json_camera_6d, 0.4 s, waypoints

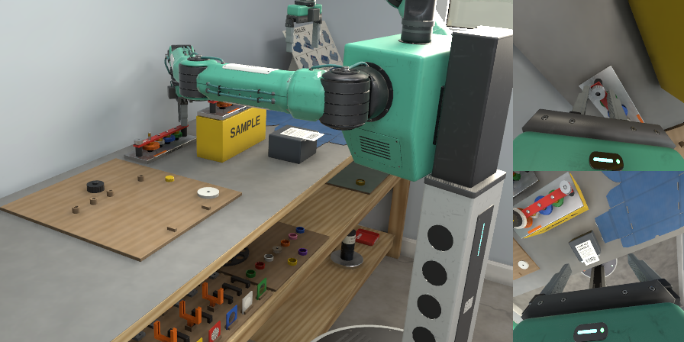R 140 -380 1765, -3 93 38, 69 -26 68, 110. L -239 -165 1890, -3 92 38, 29 37 -88, 35. Base. Camera 1496, 3 -93 -38
{"right": {"position": [0.140, -0.380, 1.765], "rotation": [-0.723, -0.278, 0.632, 0.690, -0.255, 0.677], "gripper": 0.110}, "left": {"position": [-0.239, -0.165, 1.890], "rotation": [0.956, -0.088, 0.279, 0.291, 0.373, -0.881], "gripper": 0.035}, "base": [0.000, 0.000, 0.000]}

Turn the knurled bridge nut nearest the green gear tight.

{"right": {"position": [0.141, -0.380, 1.765], "rotation": [-0.723, -0.278, 0.632, 0.690, -0.256, 0.677], "gripper": 0.110}, "left": {"position": [-0.239, -0.167, 1.889], "rotation": [0.369, -0.344, 0.863, 0.929, 0.162, -0.333], "gripper": 0.035}, "base": [0.000, 0.000, 0.000]}
